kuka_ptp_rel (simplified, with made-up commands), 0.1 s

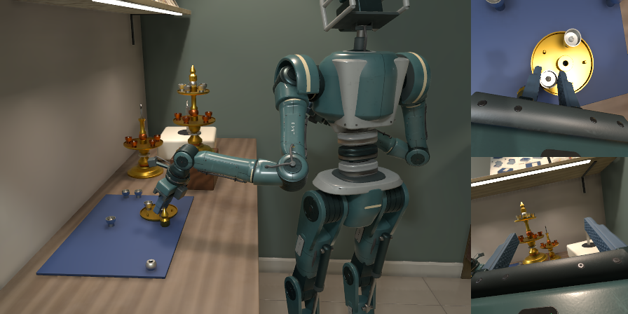R joints 2 24 -53 133 -17 -3 -146, 305 74 306, 46 80 38, 87 -50 1, 110. L joints -47 14 73 106 -125 68 -13, 68 648 47, 36 34 -87, 69 -72 0, 27. Torso joints 495. Base. Camera -1060 800 577, 90 -32 -31, -33 -94 0

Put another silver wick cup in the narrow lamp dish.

L: PTP_REL {A1 0.11, A2 -0.05, A3 -0.17, A4 -0.20, A5 -0.10, A6 -0.22, A7 -0.12}
L: GRIP(21.3)
